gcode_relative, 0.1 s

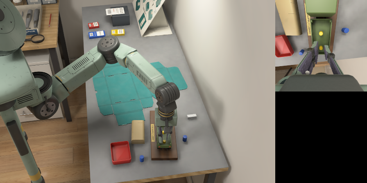R 630 -305 89, 0 0 -100, 88 -47 0, 18. Base. Camera 145 -1025 1183, 33 64 -69, 88 -47 -2

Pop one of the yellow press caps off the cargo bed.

G91 G1 X0.2 Y0.4 Z-3.8
